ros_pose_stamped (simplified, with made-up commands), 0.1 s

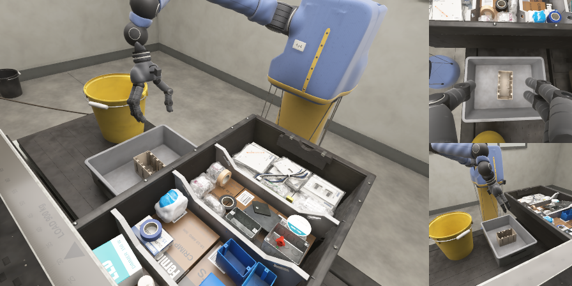R 931 -204 267, 5 37 -93, 100 -7 2, 100, tips 0 -62 177, 15 60 178, -15 60 178. Camera 1405 439 769, -63 -47 -62, -66 74 10
pose: {position: {x: 0.9314, y: -0.2041, z: 0.2674}, orientation: {x: -0.717, y: -0.670, z: -0.148, w: 0.121}}
gripper: {position: 0.1002}
thumb: {thumb_x: 0.0000, thumb_y: -0.0624, thumb_z: 0.1766}
index: {index_x: 0.0152, index_y: 0.0602, index_z: 0.1779}
middle: {middle_x: -0.0152, middle_y: 0.0604, middle_z: 0.1781}

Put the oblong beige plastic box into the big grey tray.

finished: true
